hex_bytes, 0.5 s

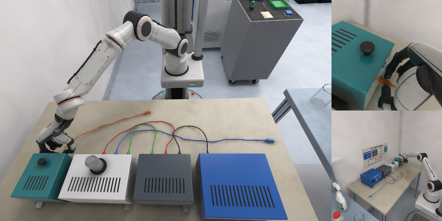R -509 664 252, 4 94 -35, -100 2 -7, 5, tips 23 48 154, 29 85 158, 9 64 89, -15 61 80, -32 59 73. Base. Camera 1564, -5 81 58, 100 6 0

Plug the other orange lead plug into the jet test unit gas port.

62B5196CA94E8054A5EED80D80480C7DC8047FC7F37ED89D80E7DD88A80C7DE872800800800
